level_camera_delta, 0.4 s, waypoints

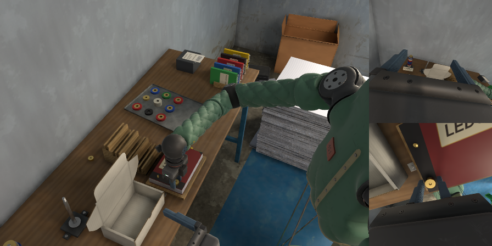R -43 1055 770, 0 100 1, 51 -1 86, 33. L -68 609 307, -85 7 53, 52 -12 85, 110. Base. Camera 1116, -1 69 72, 100 1 0

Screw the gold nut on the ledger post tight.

R500499500498396500500 L500500500 B500500500
